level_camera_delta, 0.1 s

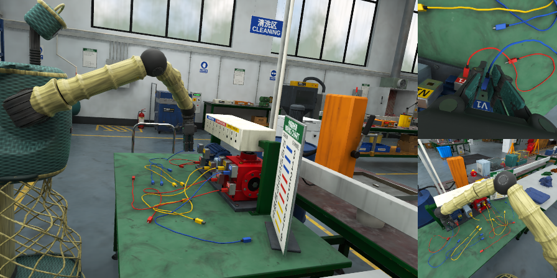R -83 384 1701, 9 100 4, -31 -1 95, 13. Base. Camera 533, 2 18 98, 100 -10 0

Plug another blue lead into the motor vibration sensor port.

R504500505500500500487 B500500500
